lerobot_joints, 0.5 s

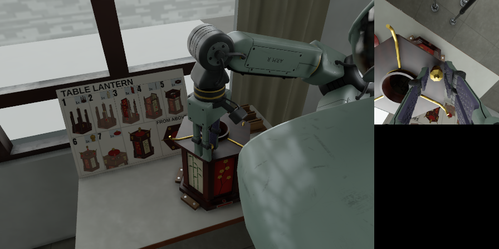R joints 48 108 -50 128 -49 106 -119, 476 108 237, 0 0 -100, -54 84 0, 31. Torso joints 604. Base. Camera 62 263 653, 76 -19 -62, -28 -96 -4
{"j1.pos": 48.2, "j2.pos": 108.4, "j3.pos": -49.6, "j4.pos": 128.5, "j5.pos": -49.0, "j6.pos": 106.4, "j7.pos": -119.1, "grip.pos": 26, "t1.pos": 604.1, "forward.pos": 0.0, "left.pos": 0.0, "turn_left.pos": 0.0}

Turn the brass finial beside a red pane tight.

{"j1.pos": 52.7, "j2.pos": 113.7, "j3.pos": -51.3, "j4.pos": 128.2, "j5.pos": -46.8, "j6.pos": 101.6, "j7.pos": -129.9, "grip.pos": 0, "t1.pos": 602.8, "forward.pos": 0.0, "left.pos": 0.0, "turn_left.pos": 0.0}
